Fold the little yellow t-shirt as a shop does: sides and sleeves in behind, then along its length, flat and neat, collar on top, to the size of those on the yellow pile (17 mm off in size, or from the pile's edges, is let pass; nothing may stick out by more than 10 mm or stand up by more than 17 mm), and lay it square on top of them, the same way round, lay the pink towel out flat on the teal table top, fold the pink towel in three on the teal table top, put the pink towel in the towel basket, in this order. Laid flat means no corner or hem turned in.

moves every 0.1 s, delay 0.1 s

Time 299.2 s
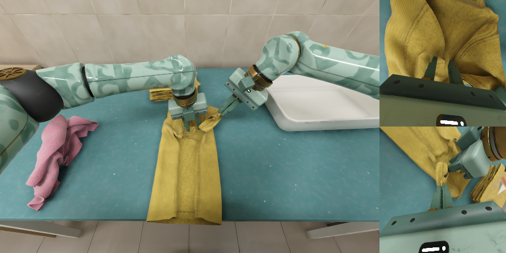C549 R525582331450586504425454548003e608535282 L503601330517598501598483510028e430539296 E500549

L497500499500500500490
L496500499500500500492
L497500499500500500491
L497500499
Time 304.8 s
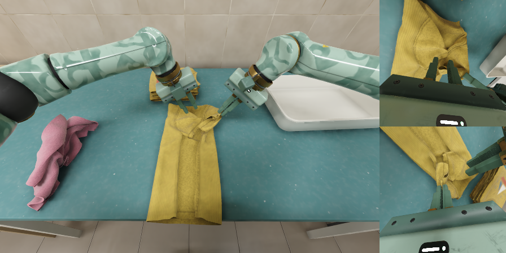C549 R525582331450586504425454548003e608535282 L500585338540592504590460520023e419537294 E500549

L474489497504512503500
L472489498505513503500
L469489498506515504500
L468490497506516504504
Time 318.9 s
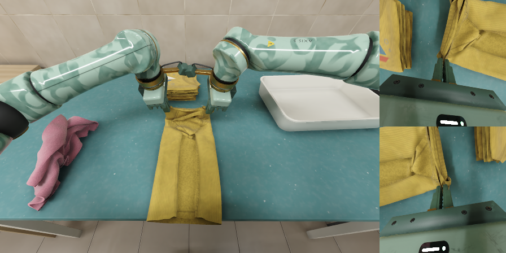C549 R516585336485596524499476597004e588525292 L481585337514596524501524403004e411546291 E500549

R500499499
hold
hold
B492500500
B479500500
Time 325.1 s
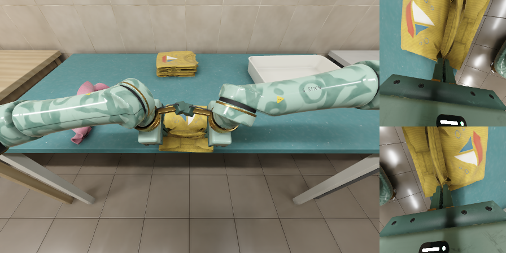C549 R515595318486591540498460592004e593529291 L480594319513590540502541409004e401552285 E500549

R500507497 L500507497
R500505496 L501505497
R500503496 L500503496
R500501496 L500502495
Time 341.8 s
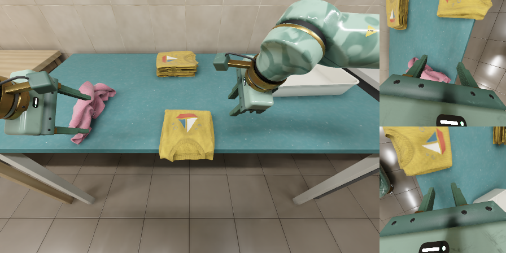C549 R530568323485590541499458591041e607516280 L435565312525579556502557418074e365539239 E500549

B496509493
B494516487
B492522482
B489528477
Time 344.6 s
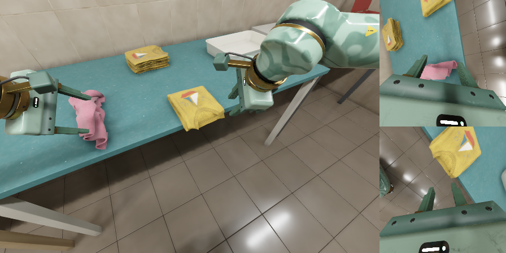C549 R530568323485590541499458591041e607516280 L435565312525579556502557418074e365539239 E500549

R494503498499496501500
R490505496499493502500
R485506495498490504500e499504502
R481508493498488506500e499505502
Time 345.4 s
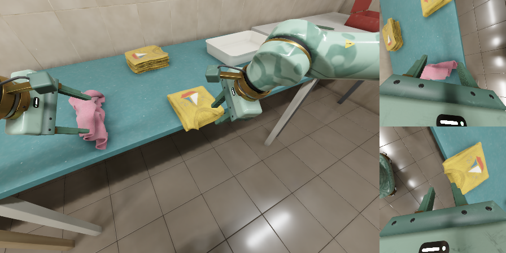C549 R517573319464588531479461590041e606521282 L435565312525579556502557418074e365539239 E500549

R463504484499481518500e501517503
R461499484501482521500e500517503
R461495484502483523500e499518503
R463491486503486526500e498520503
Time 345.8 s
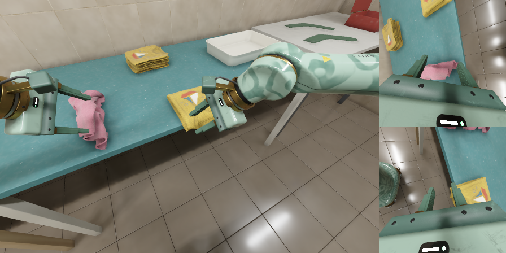C549 R502575312437576516466455582041e605527283 L435565312525579556502557418074e365539239 E500549

R464485490505489528500e498522503
R469481496506493529500e499523502
R474478502508498530500e499524501
R481477509509504530500e499525500
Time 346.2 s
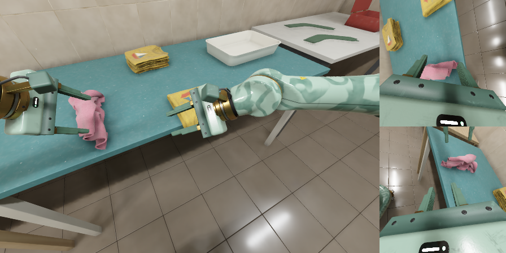C549 R486569308411545507474438574041e604535285 L435565312525579556502557418074e365539239 E500549

R489478516509509529500e499526499
R497481524510515526500e498526498
R505486529510520523500e498527497
R515493536510525518500
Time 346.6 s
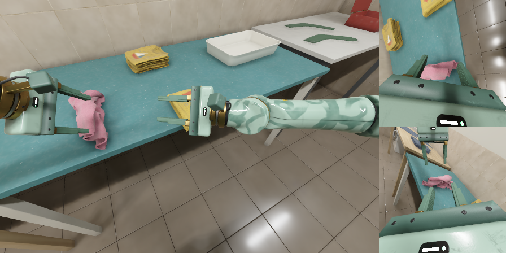C549 R481560314402505521511425565041e603545285 L435565312525579556502557418074e365539239 E500549

R523501537509528513500
R530509537508531509500
R535518535507533504500e497525495
R540524531505534499500e496523495
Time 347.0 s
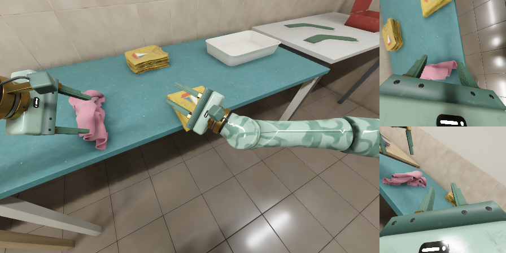C549 R489560330419481556548423543041e602556283 L435565312525579556502557418074e365539239 E500549

R543530526504534494500e497523494
R544533519502533490500e497522493
R544535512500532487500e496520492
R542534506499529485500e496519492
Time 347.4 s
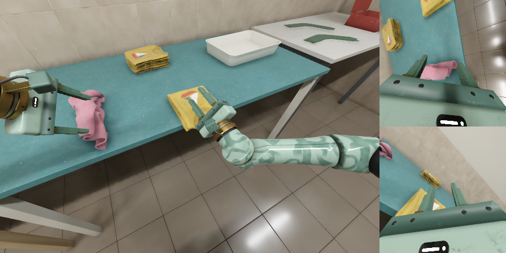C549 R507572341453481586555417512041e601564280 L435565311525579556502557418074e365539239 E500549

R539533501498526483500e497518492
R537532497496524482500e497517493
R533527494496521482500e497514493
R529524491496518483500e497513493
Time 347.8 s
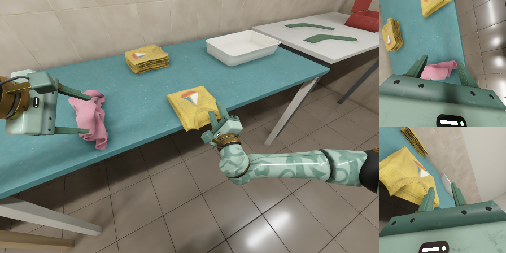C549 R524587342485491598535406497041e600572277 L435565312525579556502557418074e365539239 E500549

R524520491496515485500e498511494
R520517491496512486500e498510495
R517513492496510488500e499508496
R513510493497508491500e499506497
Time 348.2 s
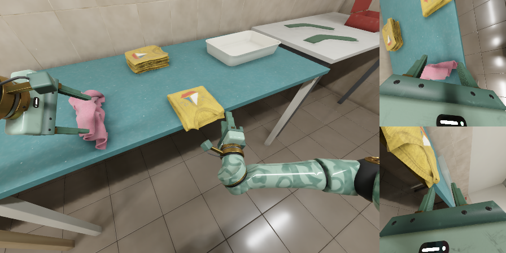C549 R534596339506498600511401497041e600576275 L435565312525579556502557418074e365539239 E500549

R508506495498505494500
R504503497499503496500
hold
hold
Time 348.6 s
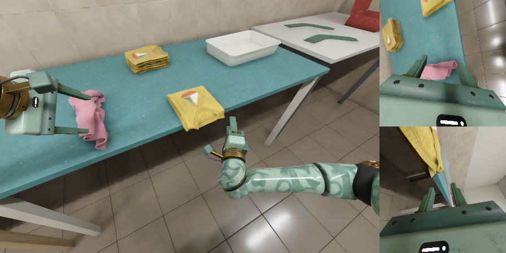C549 R538599337513500599500400500041e599578273 L435565312525579556502557418074e365539239 E500549

L501500501500500500503
L504500507502499501500
R500500500500500500503 L508500515503497502504
L513501521505496502500
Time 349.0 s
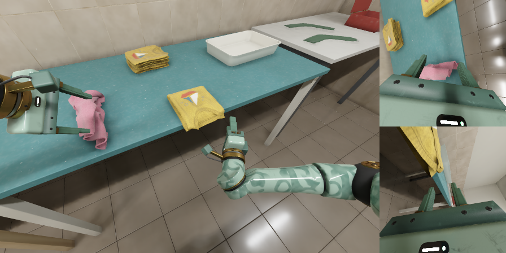C549 R538599337514500599500400500041e599578273 L436565313524579557502558419077e365540241 E500549

R500500500500500500504 L517501524506496502500
L520502522506496503500
R500499499500500500503 L523502519506496503500
L524502515507496503500
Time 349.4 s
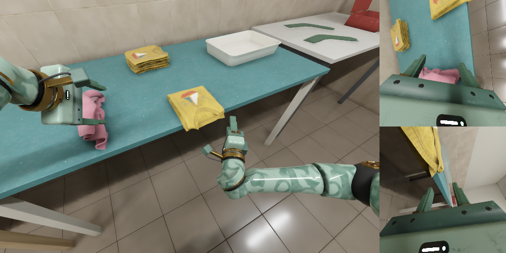C549 R538599337514500599500400500047e599578273 L443566322518575563504564423080e371544255 E500549

R500499500500499500504 L524502513507497502500
L525503513507498502500
R500500500500500500503 L525504513507498503500
L527505511507499503500
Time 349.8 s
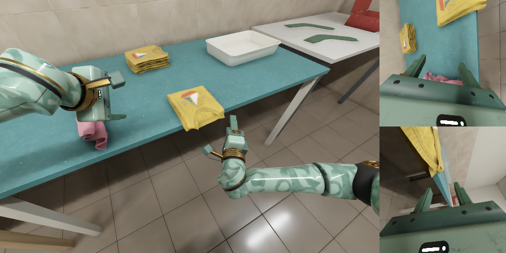C549 R538599337513500599500400500054e599578274 L453568329512569571505571430080e380549267 E500549

R500500500500500501504 L527506509507499502500
L529507504507500501500
R500500500500500500504 L532507500507500502500
L533508497508500502500
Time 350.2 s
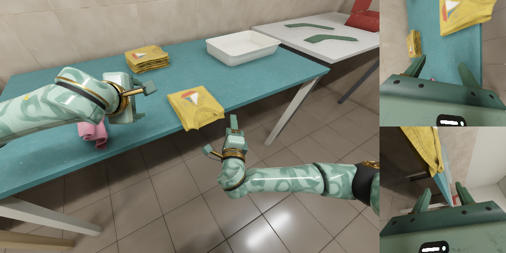C549 R538599337514500599501400500061e599578273 L465570333509562578503578438080e391554277 E500549

R500500500500500500503 L533509496508501502500
R500500500 L533510494508502501500
L532511493508502501500
R500500500 L532512491509502500500
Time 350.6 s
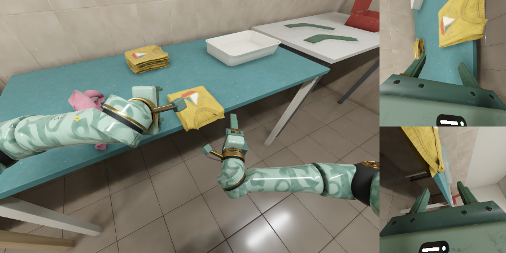C549 R538599337514501599500400500068e599578273 L479574332508553585500585447080e404560284 E500549

R500500500501500500504 L531512490509503500500e525515505
R499500501 L528514490509504501500e521512503
R499501501 L525515491509504500500e517511501
R499501502 L522517491509504499500e514510499
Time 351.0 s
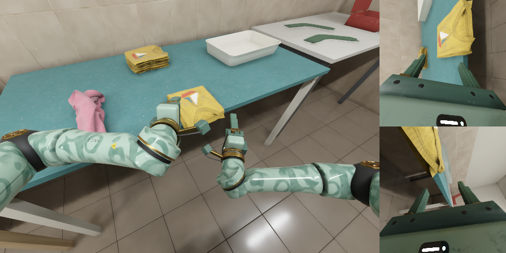C549 R538600338514500599500400500072e599578274 L492580328512541590497591459080e415567286 E500549

R499502503500500500504 L520518491509505499500
R499502503 L518519493509506499500
R499503503 L515521495509506499500
R499502504 L511520498510507499500
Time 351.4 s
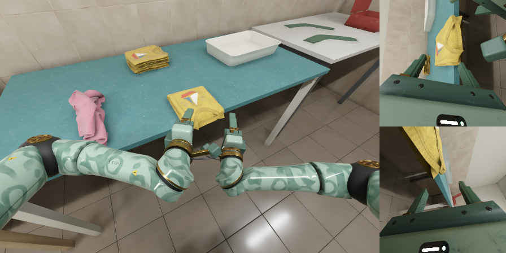C549 R538601339514500599500400500076e598578274 L501588325518528594496596472080e420572286 E500549

R498502504500500500503 L508519500511508498500
R498502503 L505519502512509497500e497496502
R499502503 L504519502512509496500e498496502
R499501502 L503515502510508497500
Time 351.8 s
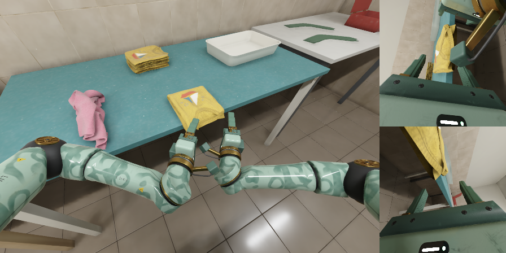C549 R537602341514500599500400500079e597579275 L505597325530512595497599489080e420572285 E500549

R499500501 L502511501507506498500
L501505500503504499500
R500500500
hold
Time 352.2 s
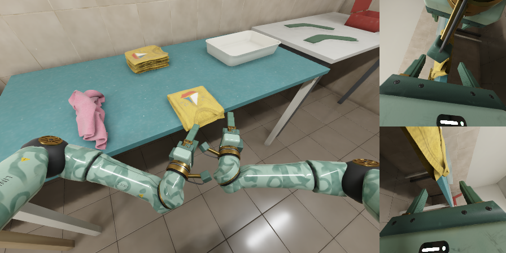C549 R537603342514500599500400500079e596579275 L506602325539500592500600500080e420572285 E500549

hold
R499500501499500500503 L499501501501500500503
R499501502499500500506 L499502503501500500506
R498501504 L498503504
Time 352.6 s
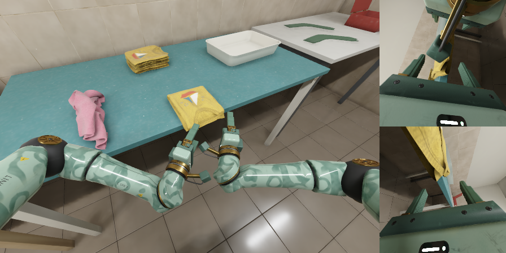C549 R536603342514500599500400500085e596579275 L506602326539500592500600500086e420572286 E500549

R497501505 L498502505
R497500506 L498501506
R497500506 L498500507
R497500507 L498500508
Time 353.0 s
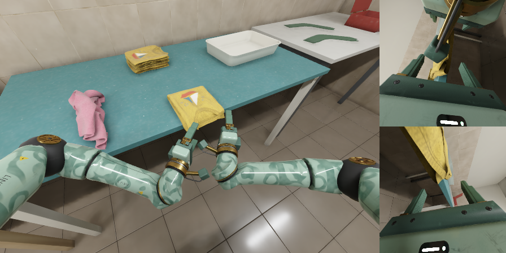C549 R535603344514500599500400500085e594579276 L505603328539500592500600500086e419571286 E500549

R496499508 L498500510
R496499510 L498500511
R496500511 L498499512
R496500510e493495507 L498499512e502493504
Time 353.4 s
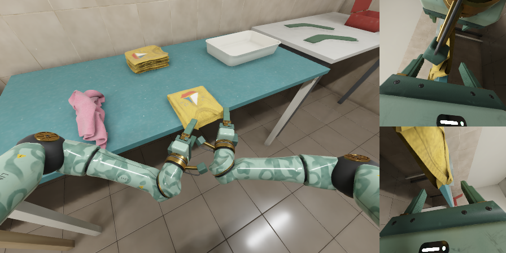C549 R534604349514500599500400500085e592578278 L505604333539500592500600500086e419570286 E500549

R496499509 L498499512e502492504
R496499509 L498500510e502494503
R496500508 L498500509
R497499506 L499499508
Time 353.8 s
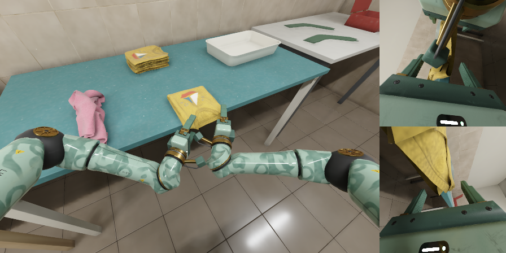C549 R532604353514500599500400500085e589576280 L504604338539500592500600500086e420567288 E500549

R499499504 L500499505
R499499502 L500499502
hold
hold
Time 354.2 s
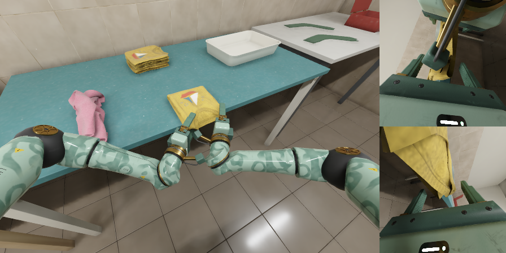C549 R531604355514500599500400500085e588576281 L504604340539500592500600500086e420566288 E500549

hold
R500499500500500499497 L500499500500500500497
R500498500 L500498500
R500497499500500500496 L500497500500500500495
R501496499 L500497499
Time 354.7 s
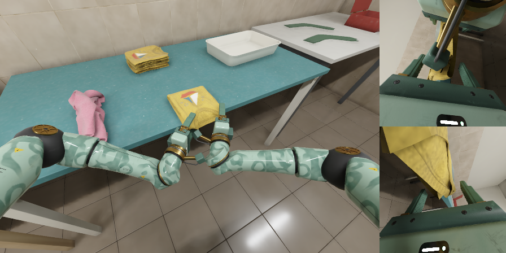C549 R531604355514500599499400501082e588576281 L504604340539500592500600500083e420566288 E500549

R501496500501500500494 L500496499500499500494
R500496500 L500496500
R500497499500500500495 L500497499500500500495
R501497498 L500496498
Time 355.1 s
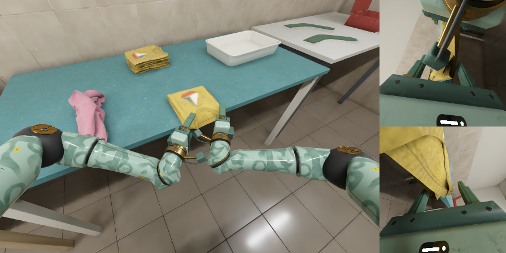C549 R531602355514500599500400500072e588576281 L504602340538500592500600500072e420566288 E500549

R502497497500500500495 L501496497500500500495
R502497497 L502497497
R501497497500500500494 L502498497500500500494
R501497497 L501497497
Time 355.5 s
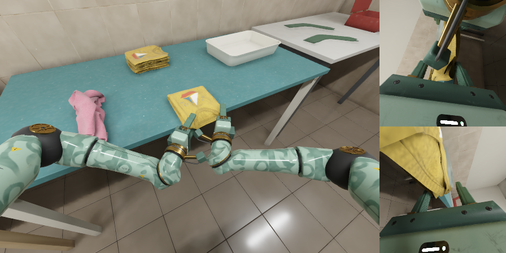C549 R532601354514500599500400500062e589575281 L504601339538500592500600500062e419565288 E500549

R501497498500500500494 L501497498500500500494
R500497499 L500497499
R499497500501500500494 L500498500500500500494
R499497501 L499498501
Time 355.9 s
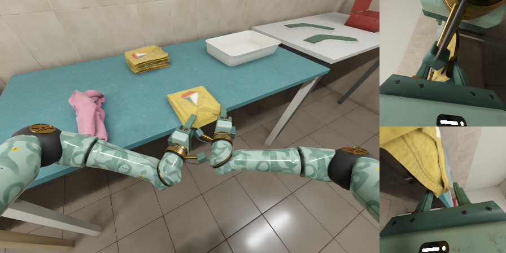C549 R532600353514500599500400500050e590575281 L504600339538500592500600500050e419565289 E500549

R499498501500500500494 L499497501500500500494
R499498502 L499498501
R499499501500500500494 L499499501500500500494
R499499501 L499499502
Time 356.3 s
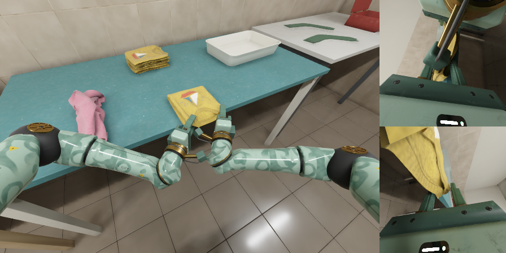C549 R532599354514500599500400500038e590575281 L504600339538500592500600500038e419565289 E500549

R499499501500500500493 L499499501500500500493
R499499501 L499499501
R499500501500500500495 L499500501500500500495
R500501500
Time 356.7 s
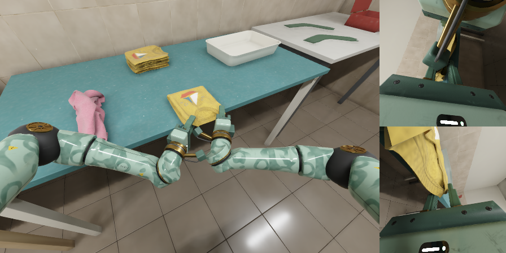C549 R531599355514500599500400500025e589575282 L504600340538500592500600499025e419564289 E500549

R500501500500500500494 L500501500500500500494
R500501500 L500502499
R500501499500500500495 L500502499500500500495
R500502499
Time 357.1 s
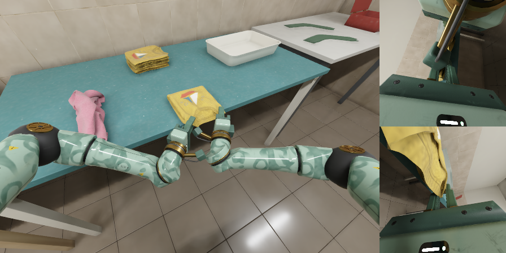C549 R531600355514500599500400500015e589575282 L503600340538500592500600499015e419564289 E500549

hold
L500500500
R500499499500500500495 L500500500500500500495
R500500500500500500495 L500500499500500500495
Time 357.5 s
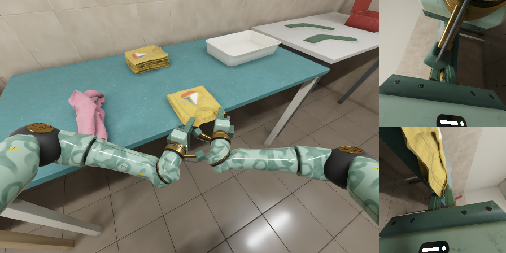C549 R531601355514500599500400500011e588575281 L503601340538500592500600499011e419565289 E500549

R500500500 L500500499
hold
R500500499
hold
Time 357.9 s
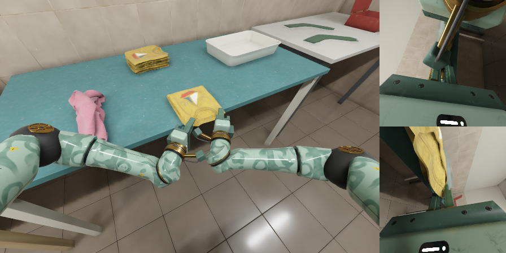C549 R531601355514500599500400500008e588575281 L503601340538500592500600499008e419565288 E500549

hold
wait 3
R500497500499500499500 L500498500499500499500
R499494500497500498500 L500495500497500498500
R499491500495500498500 L499492500495500498500e496490503
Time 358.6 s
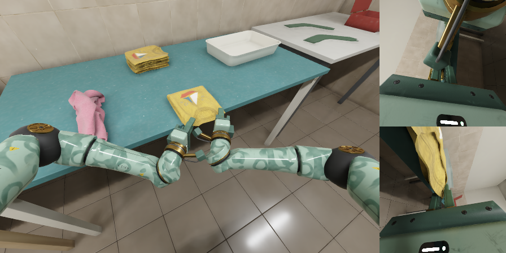C549 R531600355514501599499400501008e589575281 L503600340538501592501600498008e419565288 E500549

R499490501494500498500 L499489501495500498500e495487504
R500489501494500497500e504487506 L499488501494500497500
R499489501494500497500 L499488501493500496500
R498488502493500497500 L499489501493501497500
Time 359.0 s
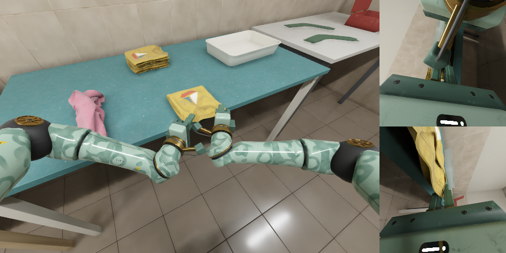C549 R531596355514509599495401510008e590571283 L503596341538508592505599490008e417560289 E500549

R498487502493500496500 L499487502493501497500
R498486503493500496500 L499486503492500496500
R498486503492500496500 L498485503492500496500
R498484504492500497500 L497485504492500496500
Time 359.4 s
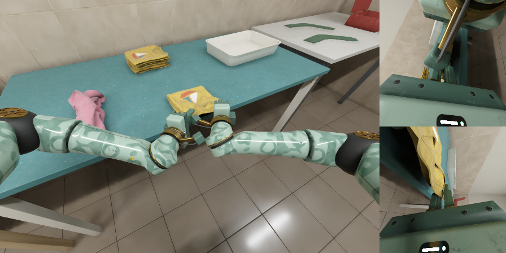C549 R530591357515519597489403521008e590567285 L503591342539516591510597479008e414555290 E500549

R497484505492500497500 L497484505492500496500e494481501
R496484507492500496500 L497484506492500496500e494479501
R496482508491500496500 L496482508491500496500
R495482509491500496500 L495481510491500496500
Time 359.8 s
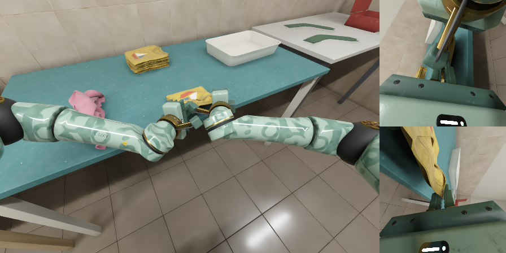C549 R529585360516530594484407532008e589561288 L501585345540524588516593467008e411548290 E500549

R495480510491500496500 L495480511491501496500
R494480511491500496500e489480510 L494480512491501496500
R493479512491500496500 L494478512491500496500
R493479512492500496500 L494479512492500496500
